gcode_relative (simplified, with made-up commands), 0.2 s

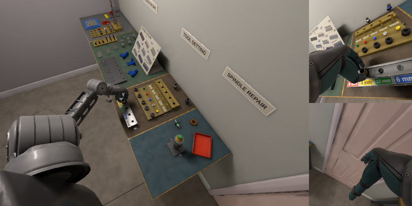R 344 -400 484, 0 0 -100, 100 0 0, 96, tips 15 -12 123, 21 106 124, 4 106 125, -13 107 122. L 247 613 63, 0 0 -100, -94 -34 0, 19, tips 15 -28 125, 24 -63 126, 6 -62 125, -10 -43 56. Base. Head 63 56. Camera 192 63 784, 25 50 -83, 89 -45 0

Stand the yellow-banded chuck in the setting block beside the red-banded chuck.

T2 G91 G1 X23.7 Y-2.2 Z14.0 A0.0 B0.0 C2.7 S31.0
T2 M100 (thumb) 0.0 0.5 0.0
T2 M100 (index) 0.0 -2.9 0.1
T2 M100 (middle) 0.0 -3.0 0.0
T2 M100 (ring) 0.0 0.6 3.8
